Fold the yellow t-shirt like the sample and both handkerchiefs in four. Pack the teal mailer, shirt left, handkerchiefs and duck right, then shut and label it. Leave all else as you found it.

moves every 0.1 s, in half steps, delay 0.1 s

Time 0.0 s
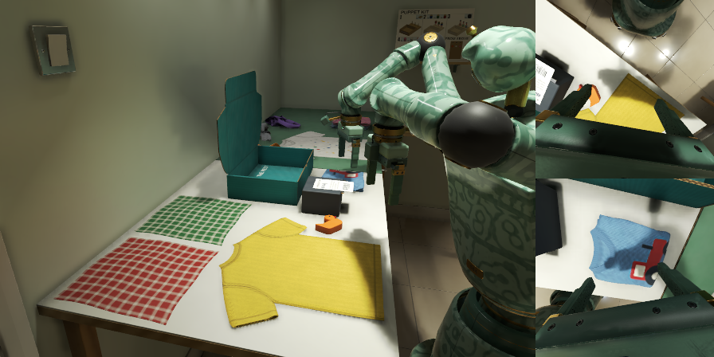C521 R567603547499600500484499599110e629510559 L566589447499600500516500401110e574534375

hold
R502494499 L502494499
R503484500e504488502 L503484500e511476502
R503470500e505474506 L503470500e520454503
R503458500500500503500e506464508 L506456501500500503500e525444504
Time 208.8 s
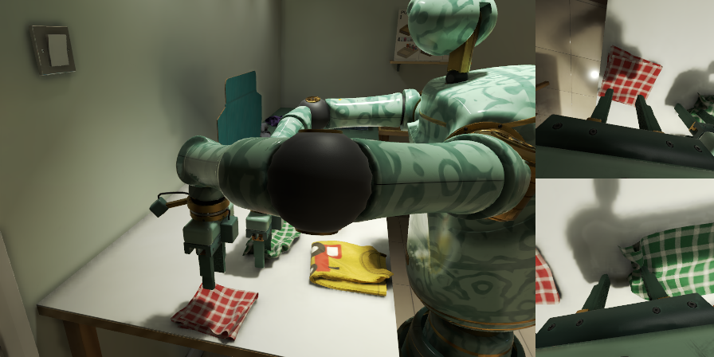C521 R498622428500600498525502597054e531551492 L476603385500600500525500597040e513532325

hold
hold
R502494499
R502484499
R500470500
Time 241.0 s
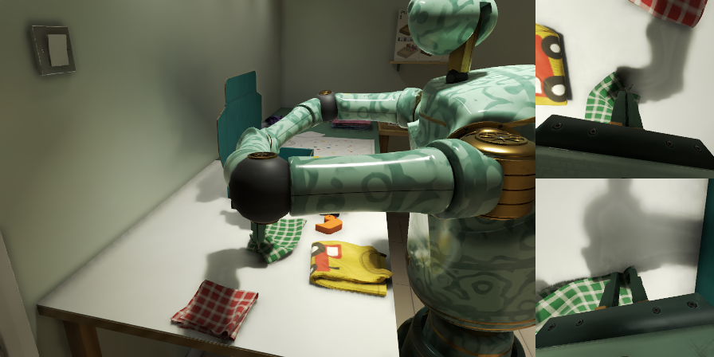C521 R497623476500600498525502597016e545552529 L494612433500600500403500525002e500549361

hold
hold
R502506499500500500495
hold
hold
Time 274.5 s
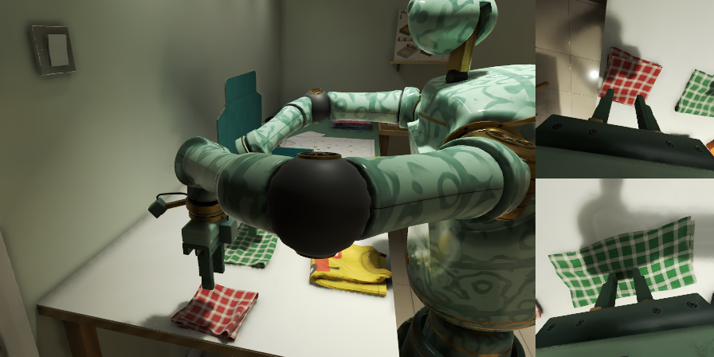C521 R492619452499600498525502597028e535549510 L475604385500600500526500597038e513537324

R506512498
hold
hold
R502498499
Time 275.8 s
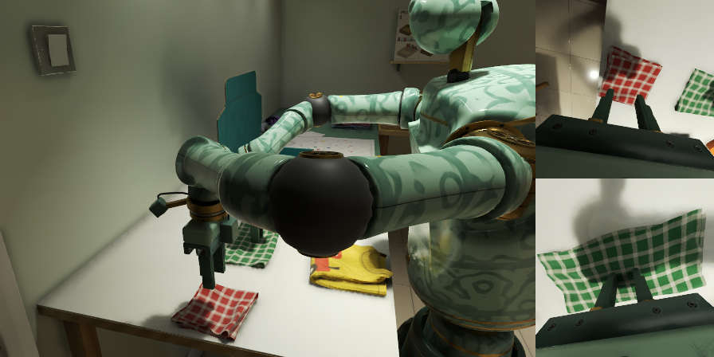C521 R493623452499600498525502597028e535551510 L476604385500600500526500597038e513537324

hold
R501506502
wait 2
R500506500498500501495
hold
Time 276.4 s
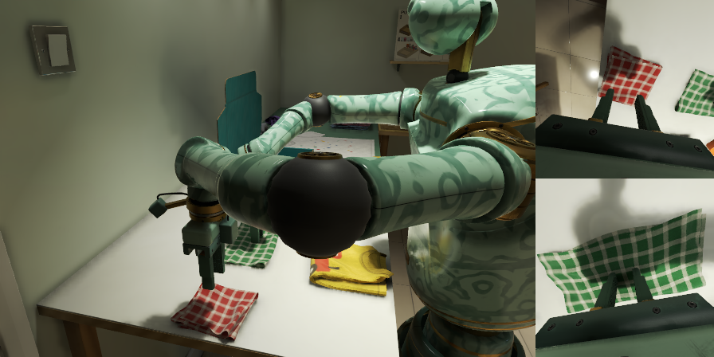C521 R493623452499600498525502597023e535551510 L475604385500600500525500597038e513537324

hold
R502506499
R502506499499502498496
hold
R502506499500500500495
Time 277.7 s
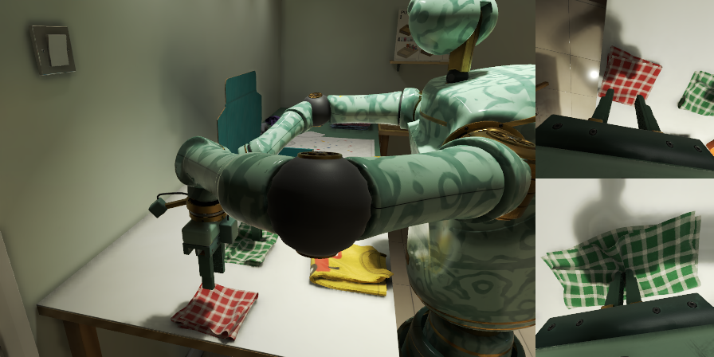C521 R493623452499600497525503597006e535551510 L475604385500600500525500597038e513537324

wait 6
R501508502
hold
hold
R501506502
hold
hold
hold
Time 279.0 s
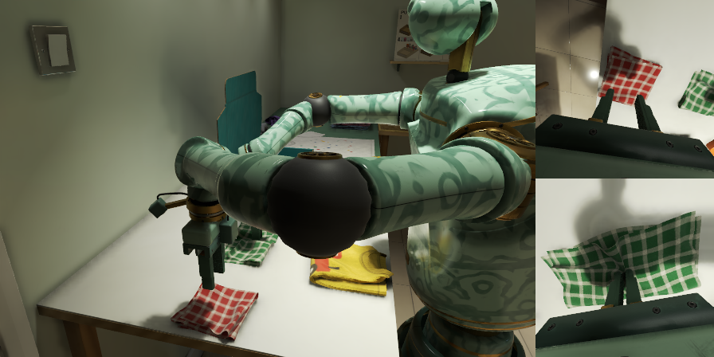C521 R493623452499600497525503597006e535551510 L475604385500600500525500597038e513537324

hold
hold
R501508502
hold
hold
R501506502
hold
hold
hold
R501508502
hold
R501506502
hold
hold
hold
hold
R501508502
hold
R501506502
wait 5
R501508502
hold
R501506502
hold
hold
hold
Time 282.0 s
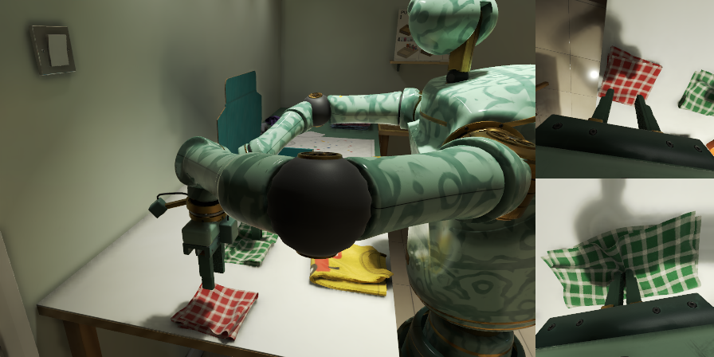C521 R493623452499600497525503597006e535551510 L475604385500600500525500597038e513537324

hold
R501508502
hold
R501506502
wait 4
R501508502
hold
hold
hold
R501502502
R501496502
R500490500500500500490
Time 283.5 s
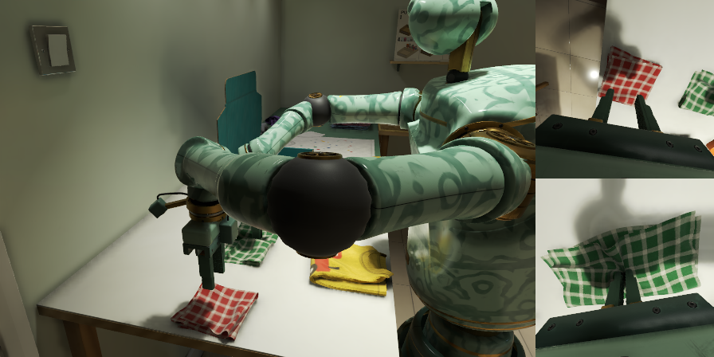C521 R493622452499600498525503597002e535551510 L475604385500600500525500597038e513537324

R502482499
R502478499502500499500
R501476502
R500474500502500499500
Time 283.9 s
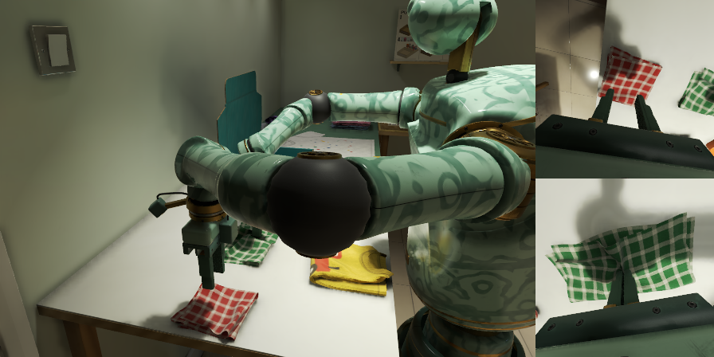C521 R493618452500600498525502597002e535548510 L475604385500600500525500597038e513537324

R500474500
R500474500
R500476500502500499500
R500478500
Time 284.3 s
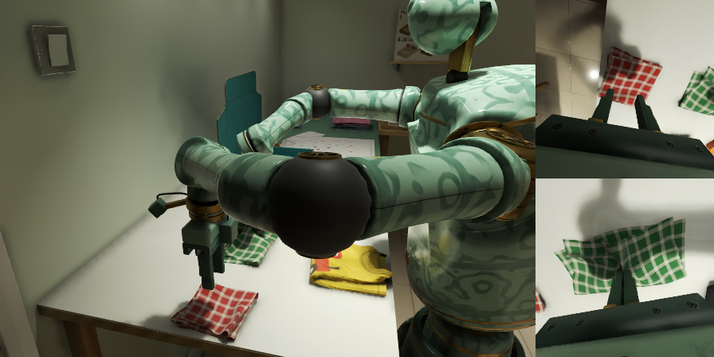C521 R493613452500600499525501597002e535545510 L475604385500600500525500597038e513537324

R502482499
R503486500
R501490502
hold
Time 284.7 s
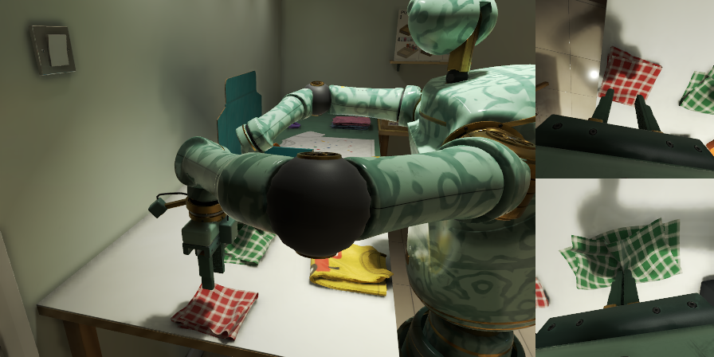C521 R493610452501600499525501597002e535543510 L475604385500600500525500597038e513537324

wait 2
R502502499
R502506499
R500512500501500502500
R500518500
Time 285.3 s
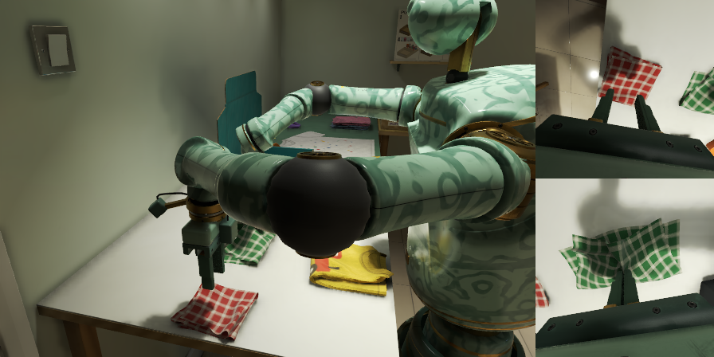C521 R493611452500600499525500597002e535544510 L475604385500600500525500597038e513537324

R502522499
R502522499
R500524500498500501500
R500524500
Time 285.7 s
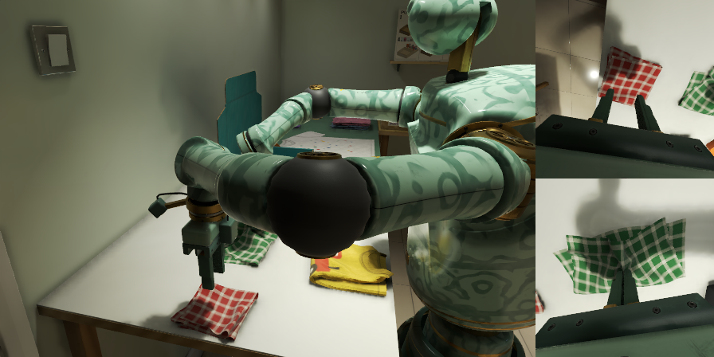C521 R493616452500600500525500597002e535547510 L475604385500600500525500597038e513537324

R501522502
R503520500
R500514500
R500508500
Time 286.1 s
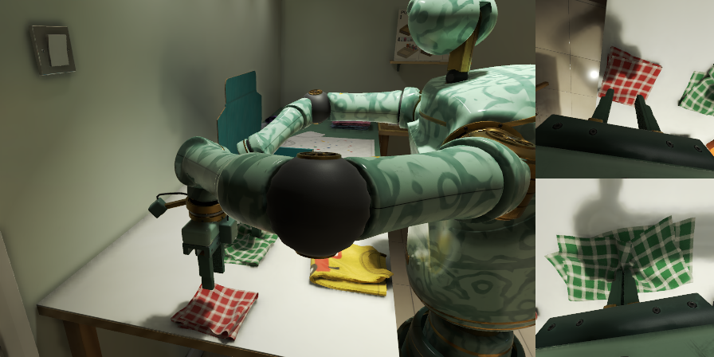C521 R493621452500600499525501597002e535550509 L475604385500600500525500597038e513537324

R502504499
hold
hold
hold
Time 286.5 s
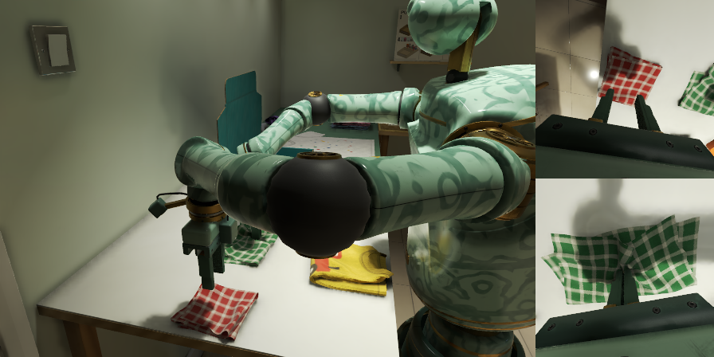C521 R493621451500600499525501597002e535550509 L475604385500600500525500597038e513537324

R501500502498498501500
R501506502
R501510502
R500508500
R500506500
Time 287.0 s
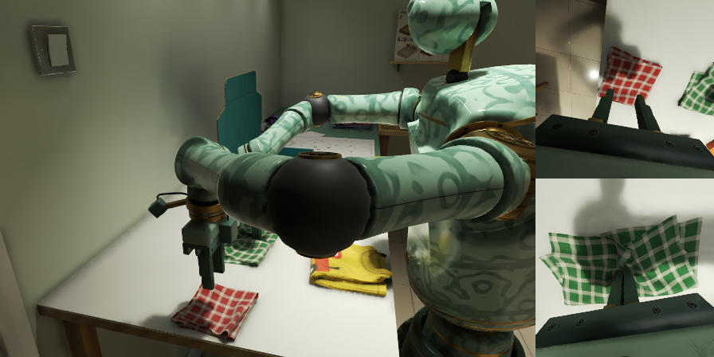C521 R493622452499600498524502597002e535551510 L475604385500600500525500597038e513537324

hold
R500504500499500498514
R500502500499500498507
R501502502500500500500
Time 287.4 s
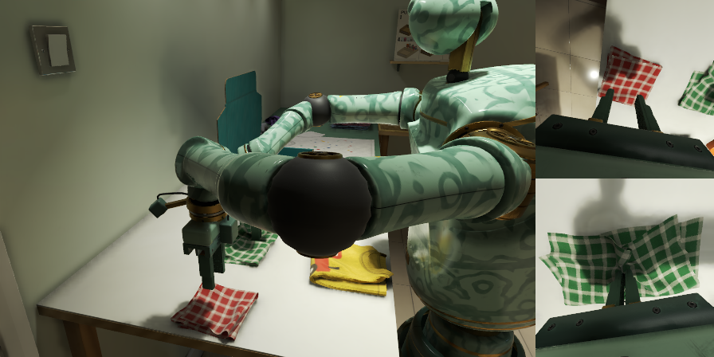C521 R493623452500600498524502597007e535551510 L475604385500600500525500597038e513537324

hold
R501502502500500500507
hold
hold
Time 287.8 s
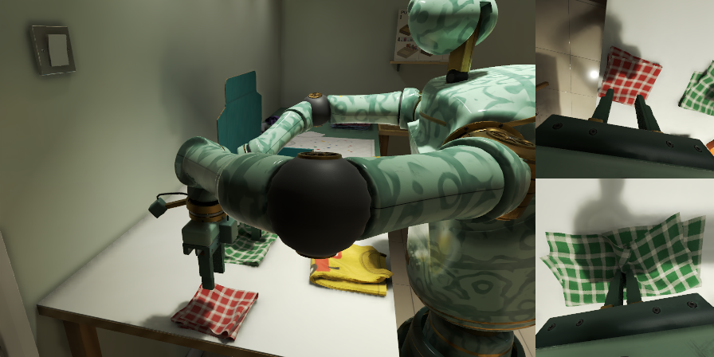C521 R493623452500600498524502597014e535551510 L475604385500600500525500597038e513537324

R501500502
R500500500500500500506
R500502500
R500502500500500500506
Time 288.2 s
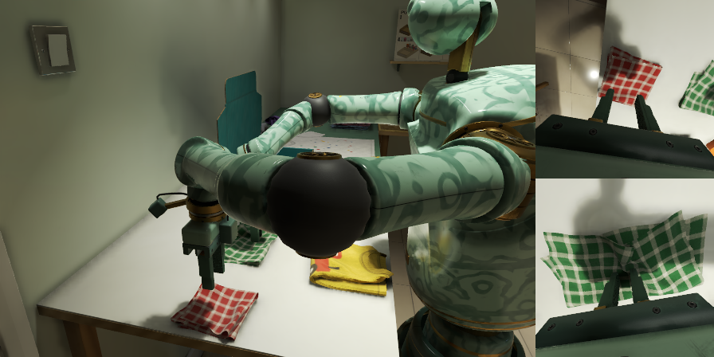C521 R493623452500600498524502597020e535551510 L475604385500600500525500597038e513537324

R501502502
R501502502501500502506
R501504502
hold
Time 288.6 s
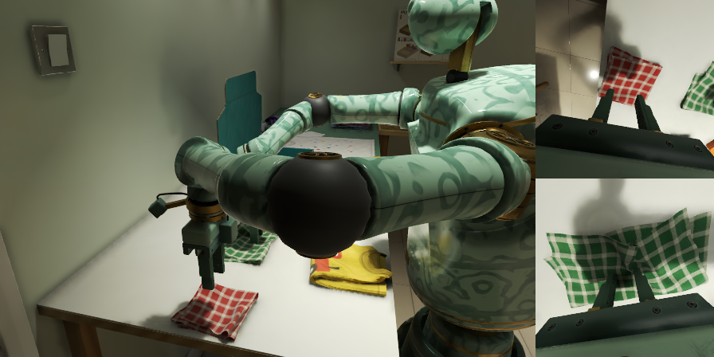C521 R493623452499600498524502597032e535551510 L475604385500600500525500597038e513537324

hold
R501502502499500498506
hold
hold
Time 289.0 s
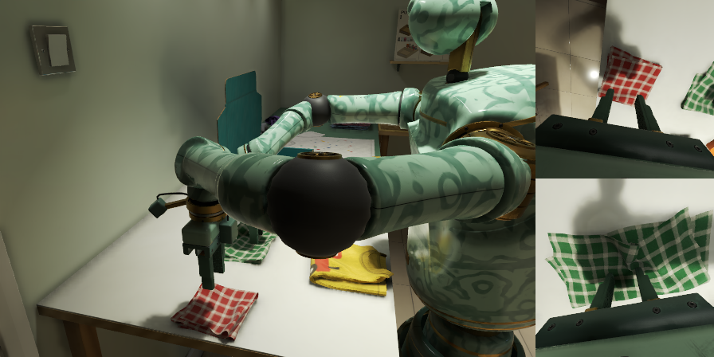C521 R493623452500600498524502597037e535551510 L475604385500600500525500597038e513537324

R500504500
hold
hold
hold
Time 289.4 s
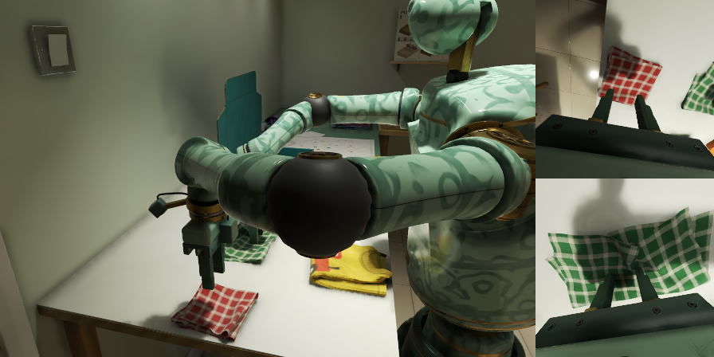C521 R493623452500600498524502597037e535551510 L475604385500600500525500597038e513537324

hold
R501498502
R501492502
R501484502500502503500
R503476500500502503503
R502474499
